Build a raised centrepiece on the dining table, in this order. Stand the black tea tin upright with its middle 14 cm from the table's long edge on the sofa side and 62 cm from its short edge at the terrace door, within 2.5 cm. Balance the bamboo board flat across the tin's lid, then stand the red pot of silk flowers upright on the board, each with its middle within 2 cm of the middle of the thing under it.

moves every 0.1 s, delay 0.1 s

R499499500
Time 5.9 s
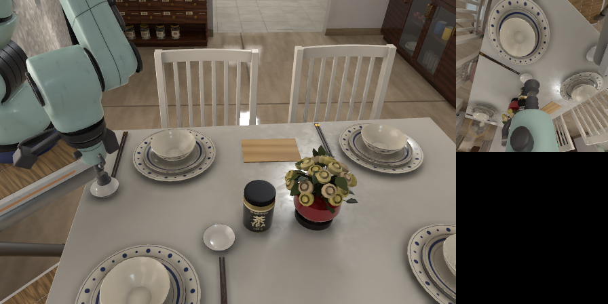C540 R446608356506600501422504563040e415486407

R502500502
R508501504499500499500
R517503507497500497500
R525504509493500494500
R530504509490500492500
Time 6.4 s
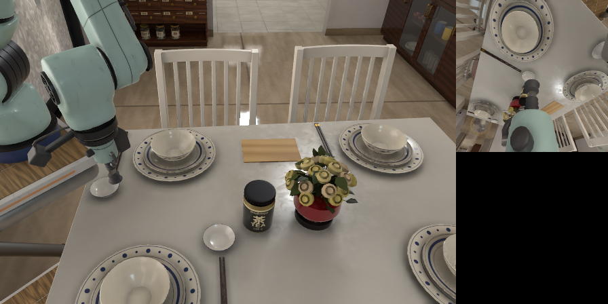C540 R454610359510599495423511562040e418487410

R531502507488500490500
R532501503487499488500
R531500501487499487500
R531499499487499487500
R532497496487499487500
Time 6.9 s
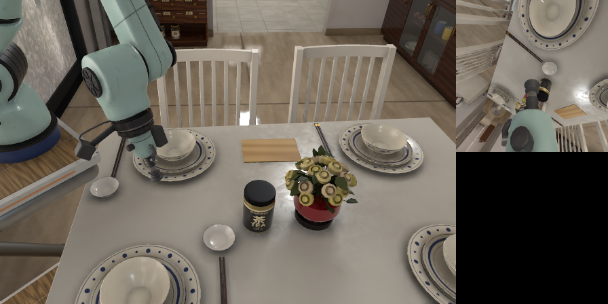C540 R472611361531591473428542555040e424491419

R532496494487498487500
R531496492488498486500
R530495490489499486500
R530495490489499485500
R532496491489498485500
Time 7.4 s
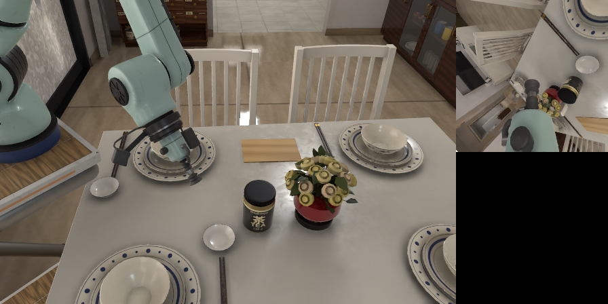C540 R491609356554571455441570541040e433496419

R536497492491497486500e523516496
R539503500495496490500
R541510511501495497500
R534515518506495504500
R522516522509496509500
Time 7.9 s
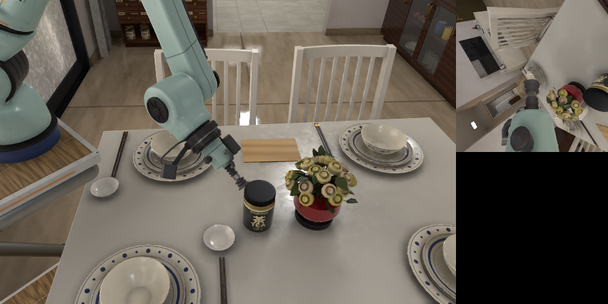C540 R512613359564563457446577534040e445505419

R513516524510496513500
R508516525510496514500
R505515525510496514500
R504516525510496515500
R503517525509496515500
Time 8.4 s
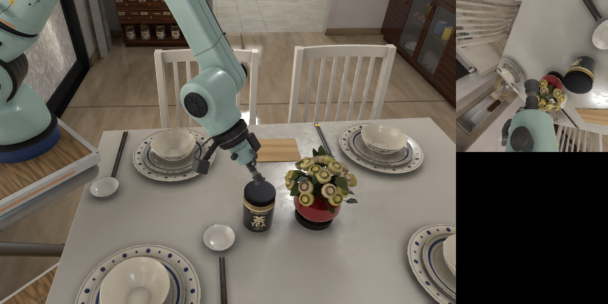C540 R518623372547585475426553542040e449509423

R503517525509496515500
R503518524509496515500
R502519523508496516500
R502520523507497516500
R503521522507497516500
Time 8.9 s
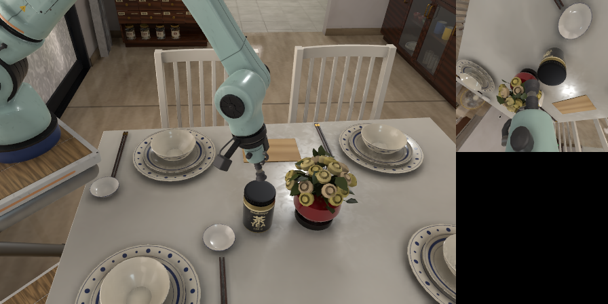C540 R520634386520598491412522542040e456518426

R502523520506497515500
R502526518505498513500
R501524513504499508500e515521495
R499518506502499504500
R499510502
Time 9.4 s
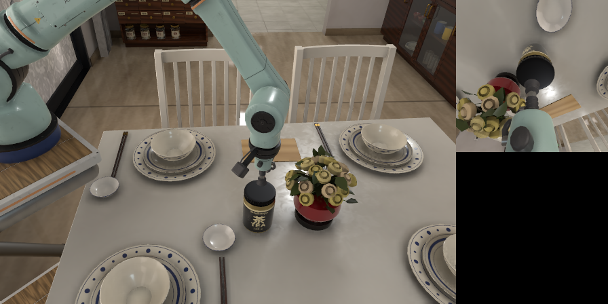C540 R521647394500600500408500540040e465530425

hold
hold
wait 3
R497497500
hold
hold
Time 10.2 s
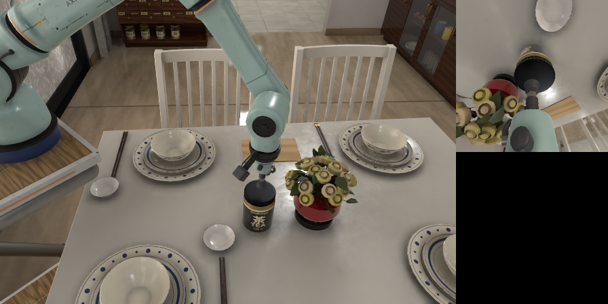C540 R521648394500600500408500539040e465530425

hold
R499503501500500500460
R499508503
R499511504
R499512503
R499510501
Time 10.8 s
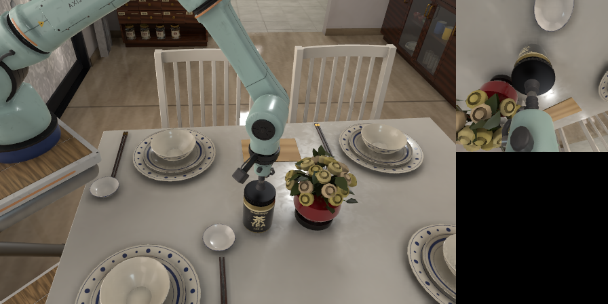C540 R521652396500600500408500539000e467533425

R498506500
R498502500
hold
R499501500
hold
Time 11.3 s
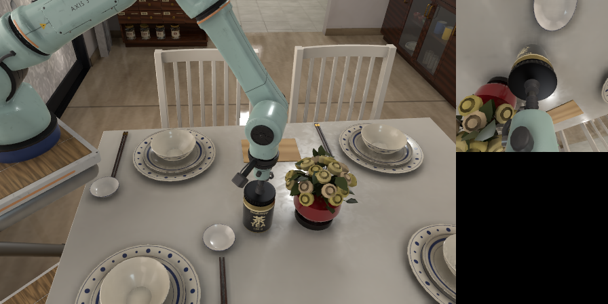C540 R521655396500600500408500539000e467535425

R499500500
R499495499
R500488497
R503479490
R507474481
R514478470
